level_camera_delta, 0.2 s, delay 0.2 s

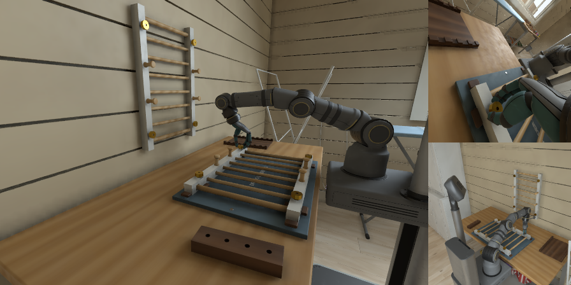R 125 248 931, -13 99 1, 99 13 -8, 17, tips 12 22 104, 21 49 105, 7 54 106. Base. Camera 309, 0 24 97, 100 0 0

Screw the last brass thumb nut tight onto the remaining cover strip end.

R500499500500500500485t500518494i498492497m499488495 B500500500
